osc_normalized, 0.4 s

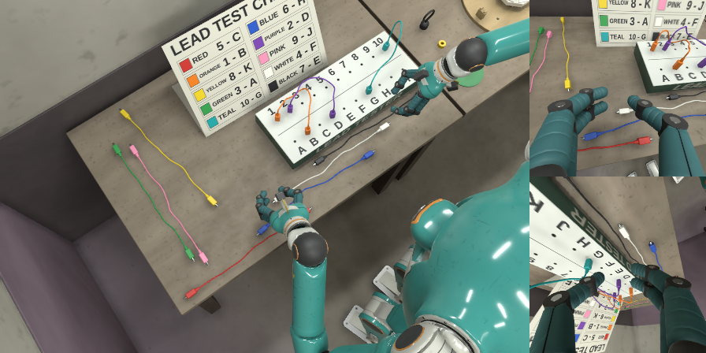R 397 -277 139, 37 34 -87, -67 74 1, 36, tips 0 -27 146, 12 26 147, -12 26 147. L 484 121 127, 68 -34 -65, -43 -90 3, 27, tips 0 23 146, 12 -22 146, -12 -22 146. Base. Camera 267 413 1351, 21 -24 -95, -77 -63 0

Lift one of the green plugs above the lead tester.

[0.000, 0.000, 0.000, 0.000, 0.000, 0.000, 0.42, 0.000, 0.000, 0.000, 0.000, 0.000, 0.000, 0.000, 0.000, 0.000, 0.149, 0.488, -0.013, 0.152, 0.316, 0.064, 0.56, 0.000, 0.000, 0.000, 0.000, 0.000, 0.000, 0.000, 0.000, 0.000, 0.000, 0.000, 0.000]
